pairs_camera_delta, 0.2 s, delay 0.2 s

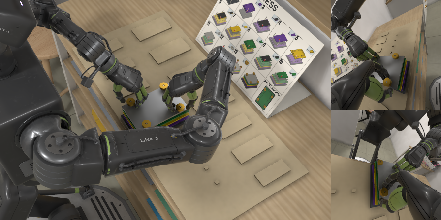R 47 -11 1362, 0 58 82, -100 0 0, 30, tips 15 24 124, 24 70 126, 6 69 125, -10 41 65, -21 39 58. L -110 -28 1373, 0 58 81, -97 -19 14, 31, tips 15 -24 124, 24 -70 125, 7 -70 125, -10 -41 65, -21 -39 59. Base. Camera 1191, 0 -58 -81

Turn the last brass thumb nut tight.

R: position x=+1 y=+0 z=-1 rotation rx=-0.3 ry=-3.4 rz=-5.5 grip=+1 thumb thumb_x=+0 thumb_y=+0 thumb_z=+0 index index_x=+0 index_y=+0 index_z=+0 middle middle_x=+0 middle_y=+1 middle_z=+0 ring ring_x=+0 ring_y=-1 ring_z=+1 little little_x=+0 little_y=+0 little_z=+1 | L: position x=+1 y=+0 z=+0 rotation rx=+0.1 ry=-2.7 rz=-4.4 thumb thumb_x=+0 thumb_y=+1 thumb_z=+0 index index_x=+0 index_y=+0 index_z=+0 middle middle_x=+0 middle_y=+0 middle_z=+0 ring ring_x=+0 ring_y=+0 ring_z=+0 little little_x=+1 little_y=+0 little_z=+0 | base forward=+0 left=+0 turn_left=+0.0
